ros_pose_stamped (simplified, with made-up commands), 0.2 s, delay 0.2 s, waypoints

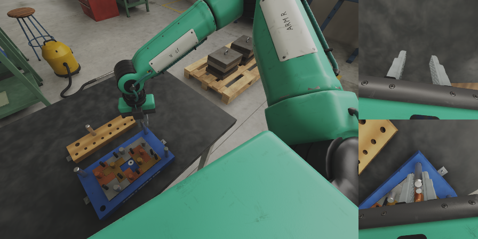R 483 -90 106, 0 1 -100, -34 -94 -1, 15. L 535 349 148, 1 0 -100, -100 0 -1, 45. Base. Camera 120 -36 571, 52 -31 -79, -50 -86 0
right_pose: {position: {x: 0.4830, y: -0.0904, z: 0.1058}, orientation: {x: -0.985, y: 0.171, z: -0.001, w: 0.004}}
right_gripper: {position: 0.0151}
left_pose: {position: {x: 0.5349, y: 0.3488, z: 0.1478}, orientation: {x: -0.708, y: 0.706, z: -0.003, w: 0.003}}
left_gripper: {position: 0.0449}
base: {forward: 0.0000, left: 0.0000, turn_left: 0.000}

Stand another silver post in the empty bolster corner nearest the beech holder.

right_pose: {position: {x: 0.4831, y: -0.0908, z: 0.0979}, orientation: {x: -0.985, y: 0.172, z: -0.002, w: 0.005}}
right_gripper: {position: 0.0001}
left_pose: {position: {x: 0.5348, y: 0.3489, z: 0.1478}, orientation: {x: -0.707, y: 0.708, z: -0.001, w: 0.003}}
base: {forward: -0.0002, left: 0.0002, turn_left: -0.001}
